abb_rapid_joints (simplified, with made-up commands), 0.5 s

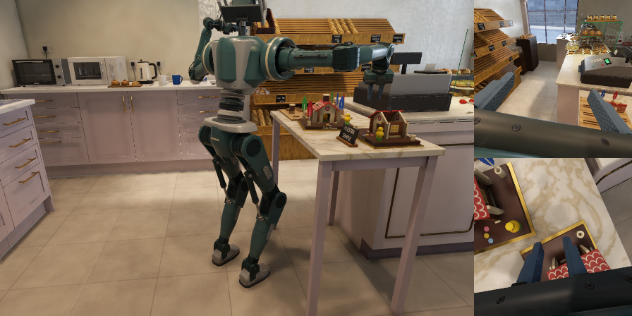R joints 83 101 -79 105 -78 78 -37, 367 -500 1024, 27 18 -95, 64 -77 4, 30. L joints 31 64 41 128 -89 82 1, 363 352 1353, 91 -39 -12, -41 -88 -24, 110. Torso joints 415. Base. Camera -1009 -1085 1226, 64 69 -34, 73 -68 -1
T_ROB_R: MoveAbsJ [83.5,101.2,-78.9,104.8,-78.3,77.6,-36.8], v10, fine, tool0;
T_ROB_R: g_MoveTo 29.7;
T_ROB_L: MoveAbsJ [31.1,64.3,41.0,127.9,-88.6,82.2,0.7], v10, fine, tool0;
T_ROB_L: g_MoveTo 110.0;
Set_torso [414.5];
Set_base [0.0,0.0,0.0];

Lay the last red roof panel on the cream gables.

T_ROB_R: MoveAbsJ [82.1,92.3,-74.0,120.2,-93.8,74.1,10.2], v300, fine, tool0;
T_ROB_R: g_MoveTo 33.7;
Set_base [-0.1,0.1,0.0];
